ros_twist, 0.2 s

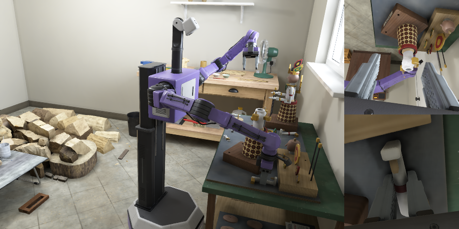R 626 -206 28, -4 6 -100, 12 -99 -6, 19. L 399 304 464, 18 -56 -81, 98 16 11, 61. Base. Camera 740 -1403 750, -42 84 -34, 89 46 3

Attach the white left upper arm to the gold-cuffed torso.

right_twist: {linear: {x: 0.000, y: 0.005, z: 0.148}, angular: {x: 0.02, y: -0.08, z: -0.09}}
right_gripper: {position: 0.000}
left_twist: {linear: {x: 0.000, y: 0.000, z: 0.000}, angular: {x: 0.00, y: 0.00, z: 0.00}}
left_gripper: {position: 0.061}
cmd_vel: {linear: {x: 0.000, y: 0.000}, angular: {z: 0.00}}
